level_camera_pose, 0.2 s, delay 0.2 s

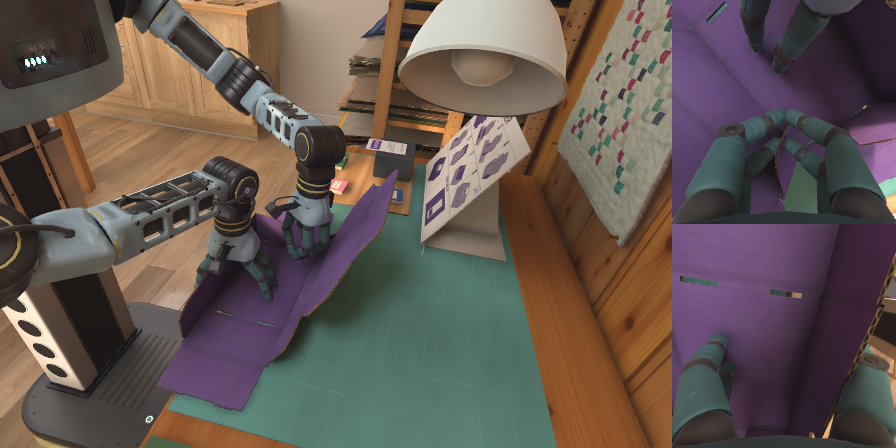R -152 525 510, -4 100 1, -99 -4 11, 112, tips 19 -66 131, 19 67 131, -19 67 132, -19 -66 131. L -32 485 569, -11 99 -5, -61 -3 79, 0, tips 19 8 130, 19 -6 130, -19 -8 131, -19 8 130. Base. Camera 1246, 4 59 81, 100 -7 0
R462631378496600501401496511112t500500500i500500500m500500500r500500500 L492621392489599495439497579000t500500500i500500500m500500500r500500500 B500500500

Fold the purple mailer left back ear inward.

R462633377493600501401493511112t500503501i500499500r500498500 L487618402484598493486505599000t500498500i500503499m500505499r500497499
